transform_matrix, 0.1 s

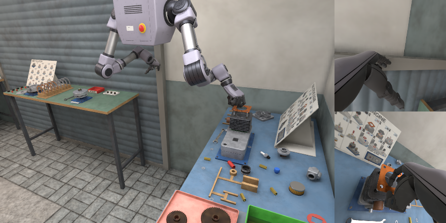R 162 -474 196, -1 1 -100, -17 -98 -1, 6, tips 16 30 109, 22 57 110, 5 45 63, -12 43 55, -28 40 50. L 344 282 285, 24 63 -74, -96 26 -8, 96, tips 15 12 123, 26 -105 124, 5 -106 125, -16 -106 122, -40 -102 103. Base. Camera -955 -845 707, 72 55 -42, 59 -81 -6
right matrix: 0.985 -0.174 -0.007 0.162 -0.174 -0.985 0.011 -0.474 -0.009 -0.010 -1.000 0.196; gripper: 0.006; thumb: 0.016 0.030 0.109; index: 0.022 0.057 0.110; middle: 0.005 0.045 0.063; ring: -0.012 0.043 0.055; little: -0.028 0.040 0.050
left matrix: -0.140 -0.961 0.238 0.344 -0.729 0.262 0.632 0.282 -0.670 -0.085 -0.737 0.285; gripper: 0.096; thumb: 0.015 0.012 0.123; index: 0.026 -0.105 0.124; middle: 0.005 -0.106 0.125; ring: -0.016 -0.106 0.122; little: -0.040 -0.102 0.103
base: 0.000 0.000 0.000

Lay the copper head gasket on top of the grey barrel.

right matrix: 0.985 -0.173 -0.007 0.162 -0.172 -0.985 0.010 -0.475 -0.008 -0.009 -1.000 0.196; gripper: 0.000; thumb: 0.019 0.044 0.103; index: 0.021 0.045 0.102; ring: -0.012 0.042 0.056
